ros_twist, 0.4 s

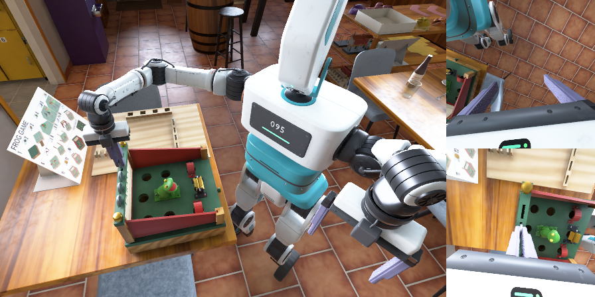R 489 -395 255, 0 0 -100, -84 54 0, 7. L 319 304 419, 0 0 -100, 0 100 0, 128. Base. Camera 647 256 939, -50 -47 -73, -70 71 2

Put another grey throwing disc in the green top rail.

right_twist: {linear: {x: 0.001, y: 0.000, z: -0.032}, angular: {x: 0.00, y: 0.00, z: 0.00}}
right_gripper: {position: 0.022}
left_twist: {linear: {x: 0.000, y: 0.000, z: 0.000}, angular: {x: 0.00, y: 0.00, z: 0.00}}
left_gripper: {position: 0.128}
cmd_vel: {linear: {x: 0.000, y: 0.000}, angular: {z: 0.000}}
